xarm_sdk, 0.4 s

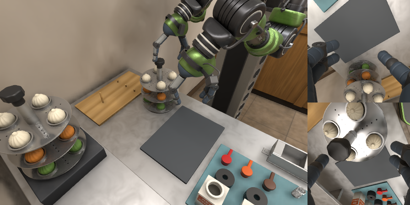R 455 -18 225, 22 -3 -97, -93 29 -22, 95, tips 0 -56 145, 12 56 147, -12 56 147. L 564 192 227, 0 0 -100, 87 -49 0, 59, tips 0 39 145, 12 -38 147, -12 -38 147. Base. Camera 875 417 575, -44 -57 -70, -77 64 -3
right.set_servo_cartesian([455.5, -18.0, 225.0, -167.2, 1.9, -106.8])
right.set_gripper_position(639)
right.move_thumb(0.0, -56.2, 145.5)
right.move_index(11.5, 55.7, 146.7)
right.move_middle(-11.5, 55.8, 146.7)
left.set_servo_cartesian([563.5, 191.8, 226.7, -180.0, 0.0, 61.0])
left.set_gripper_position(399)
left.move_thumb(0.0, 38.7, 145.4)
left.move_index(11.5, -37.5, 147.0)
left.move_middle(-11.5, -37.6, 146.5)
base.move(0.0, 0.0, 0.0)

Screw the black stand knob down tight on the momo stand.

right.set_servo_cartesian([476.8, -29.4, 228.2, -175.7, 4.5, -91.8])
right.set_gripper_position(422)
right.move_thumb(0.0, -38.0, 145.6)
right.move_index(11.5, 37.6, 146.8)
right.move_middle(-11.5, 37.8, 146.8)
left.set_servo_cartesian([563.5, 192.0, 226.5, -180.0, 0.0, 61.0])
left.set_gripper_position(400)
left.move_thumb(0.0, 39.0, 145.4)
left.move_index(11.5, -37.9, 147.0)
left.move_middle(-11.5, -37.9, 146.6)
base.move(-0.1, 0.0, 0.0)
